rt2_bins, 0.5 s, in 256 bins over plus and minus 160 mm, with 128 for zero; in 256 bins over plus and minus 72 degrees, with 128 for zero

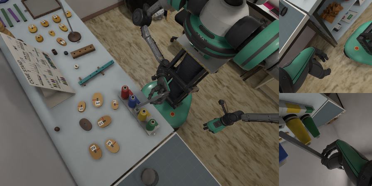R 413 54 978, 97 10 23, -4 96 -27, 8, tips 15 34 124, 24 56 125, 6 57 125, -10 43 56, -22 41 51. L 118 364 716, -33 7 -94, -91 24 33, 30, tips 15 -24 124, 24 -69 125, 7 -69 126, -10 -40 66, -22 -39 59. Base. Camera 681 206 1698, -31 -28 -91, -78 62 7

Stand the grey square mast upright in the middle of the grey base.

0 127 128 118 131 126 129 255 128 128 128 128 128 128 128 128 128 128 128 128 128 128 128 128 128 128 128 128 128 173 128 128 128 128 128 128 128 128 128 128 128 128 128 128 128 128 128 128
